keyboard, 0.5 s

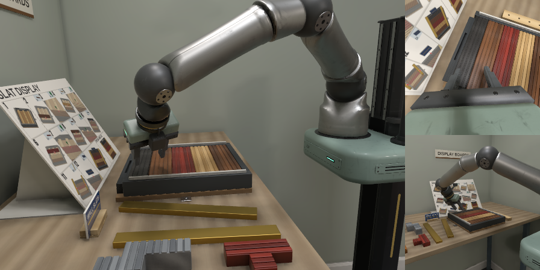R -135 214 691, -21 80 57, 87 -11 47, 54. Base. Camera 1150, -1 23 97, 100 3 0

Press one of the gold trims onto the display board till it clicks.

> d39 r2 s71 k2 q20 j1 x3
